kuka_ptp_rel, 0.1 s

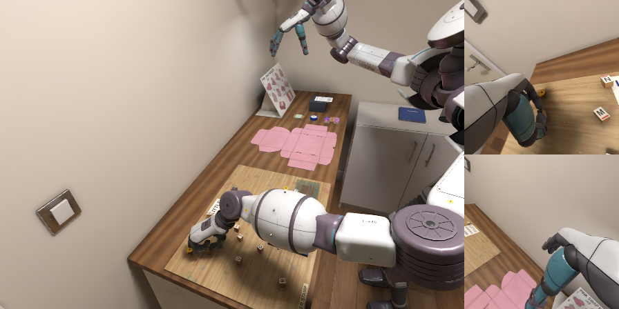R joints 115 60 -47 115 -101 107 -134, 620 -311 1375, 0 0 -100, 100 0 0, 119, tips 21 -14 152, 30 130 154, 6 130 155. L joints 104 54 -95 82 53 -53 61, 880 414 890, 0 0 -100, -96 -30 0, 3, tips 24 -40 132, 27 -73 135, 9 -55 89. Torso joints 474. Base. Camera 642 915 1644, 19 -81 -56, -98 -18 -8

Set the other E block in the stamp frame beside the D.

L: PTP_REL {A1 0.50, A2 0.37, A3 0.37, A4 0.57, A5 0.62, A6 -0.51, A7 -0.95}
L: GRIP(0.0)
L: SET_index({index_x -0.7, index_y 1.4, index_z -0.3})
L: SET_middle({middle_x 0.0, middle_y 0.0, middle_z -1.9})
